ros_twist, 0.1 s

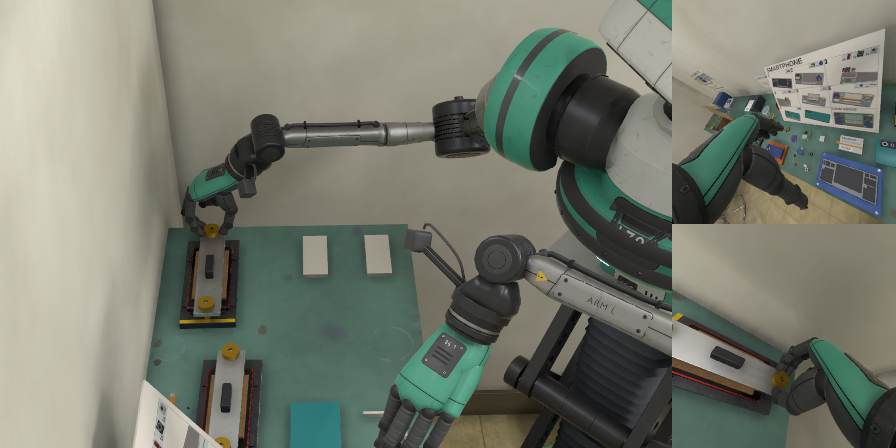R 257 -679 56, 0 0 -100, 61 -79 0, 24, tips 16 28 123, 24 68 125, 6 67 125, -9 39 60, -22 40 54. L 490 -36 314, 0 0 -100, -100 0 0, 96, tips 15 12 123, 21 -106 124, 4 -106 125, -13 -107 122, -28 -104 102. Base. Camera 1017 325 1183, -54 -51 -67, -68 73 1

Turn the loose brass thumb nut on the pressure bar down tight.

right_twist: {linear: {x: -0.008, y: -0.003, z: 0.008}, angular: {x: -0.03, y: 0.00, z: 1.89}}
right_gripper: {position: 0.023}
right_thumb: {thumb_x: -0.010, thumb_y: -0.004, thumb_z: 0.001}
right_index: {index_x: 0.000, index_y: 0.000, index_z: 0.000}
right_middle: {middle_x: 0.000, middle_y: 0.000, middle_z: 0.000}
right_ring: {ring_x: 0.000, ring_y: 0.000, ring_z: 0.000}
right_little: {little_x: 0.000, little_y: 0.000, little_z: 0.000}
left_twist: {linear: {x: 0.000, y: 0.000, z: 0.000}, angular: {x: 0.00, y: 0.00, z: 0.00}}
left_gripper: {position: 0.096}
left_thumb: {thumb_x: 0.000, thumb_y: 0.000, thumb_z: 0.000}
left_index: {index_x: 0.000, index_y: 0.000, index_z: 0.000}
left_middle: {middle_x: 0.000, middle_y: 0.000, middle_z: 0.000}
left_ring: {ring_x: 0.000, ring_y: 0.000, ring_z: 0.000}
left_little: {little_x: 0.000, little_y: 0.000, little_z: 0.000}
cmd_vel: {linear: {x: 0.000, y: 0.000}, angular: {z: 0.00}}
